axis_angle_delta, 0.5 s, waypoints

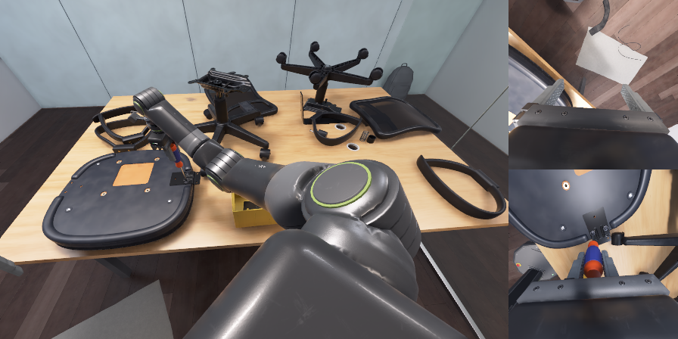R 677 -296 248, 5 -8 -100, 52 -85 10, 30. L 641 234 224, 0 0 -100, 0 100 0, 110. Camera 111 -62 744, 44 -53 -73, -76 -65 0

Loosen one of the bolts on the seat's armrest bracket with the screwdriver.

right position: -0.1 0.0 -0.2; rotation: -0.22 -0.20 -0.95 0.5; gripper: 2.1
left position: 0.0 0.1 0.0
